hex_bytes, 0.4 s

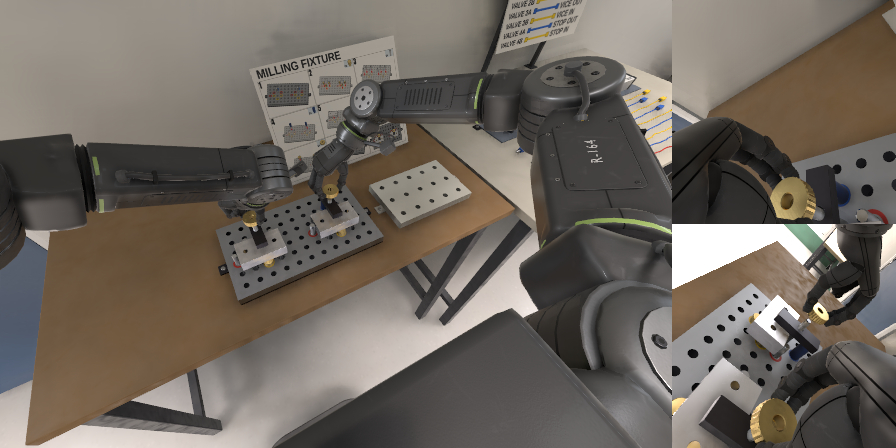R -12 465 455, 0 100 0, -91 0 -42, 28, tips 12 19 105, 19 60 105, 5 59 105, -9 36 47, -18 35 42. L -174 461 374, -1 100 0, 81 0 -58, 27, tips 13 -19 104, 20 -58 106, 5 -60 106, -9 -35 47, -18 -35 43. Base. Camera 582, 0 79 61, 100 0 0

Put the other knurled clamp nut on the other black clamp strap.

802800804800800800D7A8008008008008008008008008008008008008008008007FB7FF804800800800D7D800800800800800800800800800800800800800800800800800800
